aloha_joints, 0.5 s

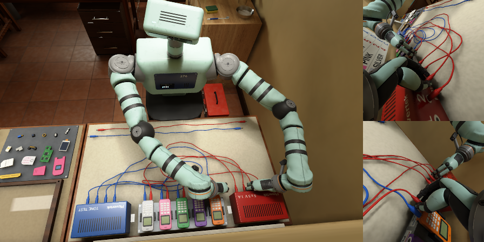R joints 91 5 -50 38 112 -81 -25, 576 145 53, 1 0 -100, -1 100 0, 9, tips 13 27 105, 20 49 106, 5 49 105. L joints 71 63 -53 64 148 -97 -48, 577 300 53, -1 0 -100, -1 100 0, 9, tips 14 -29 104, 20 -51 106, 6 -51 105. Torso joints 201. Base. Camera 724 -47 892, -51 7 -86, 8 100 4
[1.241, 1.092, -0.931, 1.119, 2.577, -1.696, -0.836, 0.11, 0.014, -0.029, 0.104, 0.020, -0.051, 0.106, 0.006, -0.051, 0.105, 1.586, 0.080, -0.874, 0.665, 1.949, -1.409, -0.439, 0.11, 0.013, 0.027, 0.105, 0.020, 0.049, 0.106, 0.005, 0.049, 0.105, 0.201, 0.000, 0.000, 0.000]

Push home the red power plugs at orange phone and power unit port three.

[1.017, 1.255, -0.773, 1.493, 2.331, -1.299, -1.020, 0.20, 0.013, -0.025, 0.104, 0.021, -0.054, 0.106, 0.006, -0.054, 0.105, 1.475, 0.253, -1.006, 1.181, 1.574, -1.171, -0.240, 0.25, 0.013, 0.021, 0.104, 0.020, 0.055, 0.105, 0.005, 0.054, 0.105, 0.201, 0.000, 0.000, 0.000]
